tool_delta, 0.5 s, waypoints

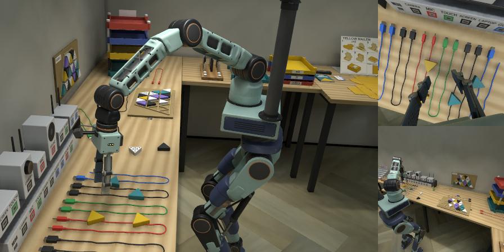R -232 681 982, -9 99 -10, -49 4 87, 64. Base. Camera 788, 3 43 90, 100 -7 0

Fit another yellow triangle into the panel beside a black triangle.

R523464560496498500500 B500500500
